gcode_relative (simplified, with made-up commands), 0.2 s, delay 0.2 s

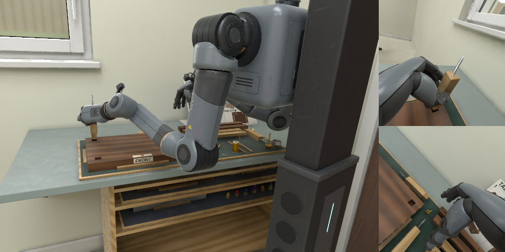R 505 -7 161, 0 0 -100, 100 0 0, 96, tips 17 -13 122, 29 106 123, 6 107 125, -18 107 121. L 611 360 140, 79 -28 -54, -36 -93 -4, 21, tips 17 -29 123, 25 -67 125, 6 -66 124, -14 -43 57. Base. Camera -419 670 432, 76 -58 -29, -60 -80 4

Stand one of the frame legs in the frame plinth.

T2 G91 G1 X0.0 Y0.0 Z0.0 A0.0 B0.0 C0.0 S5.4
